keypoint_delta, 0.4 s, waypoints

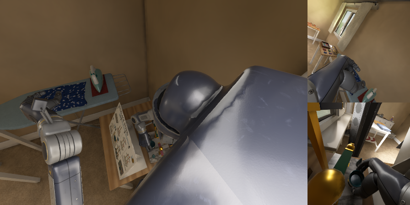R -19 863 285, 32 95 2, 6 0 -100, 50, tips 15 13 124, 24 78 125, 6 78 125, -10 43 56, -22 42 51. L -369 312 282, -17 23 96, 98 15 13, 19, tips 15 -23 125, 15 -71 126, 6 -43 75, -10 -41 66, -22 -39 59. Base. Head -60 52. Camera 1666, 0 79 61, 100 0 0

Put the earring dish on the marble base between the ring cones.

R500508499501500486500501516t501513498i499493499m500492498r500500500l501500500 L500500500504501501495499499t500501500i500500500m500500500r500500500l500500499 B500500500
